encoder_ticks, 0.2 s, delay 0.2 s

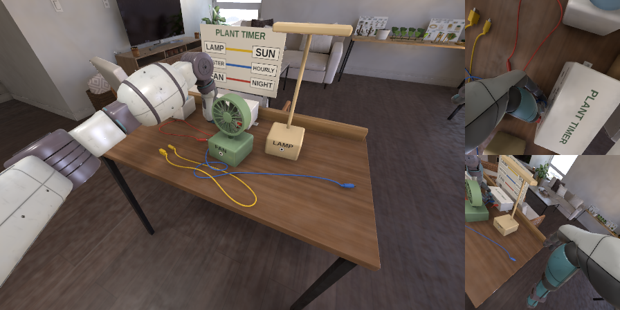R joints 129 88 -57 131 89 -90 42, 535 -396 315, 0 0 -100, 100 0 0, 119, tips 21 -14 152, 30 130 154, 6 130 155. L joints 107 27 -59 73 75 -86 165, 958 68 62, 47 -71 -53, 34 -41 85, 0, tips 23 -69 144, 31 -92 159, 9 -54 93. Torso joints 295. Base. Camera 256 7 452, 75 5 -66, 7 -100 0
3518,3049,1396,3535,3059,1020,2530,119,21,-14,152,30,130,154,6,130,155,3261,2355,1379,2876,2901,1070,3921,0,23,-69,144,31,-92,159,9,-54,93,295,0,0,2048

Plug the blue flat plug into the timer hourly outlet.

3517,3049,1395,3533,3058,1021,2529,119,21,-14,152,30,130,154,6,130,155,3265,2330,1403,2804,2956,1042,3878,0,27,-73,143,30,-78,157,9,-54,93,295,0,0,2048
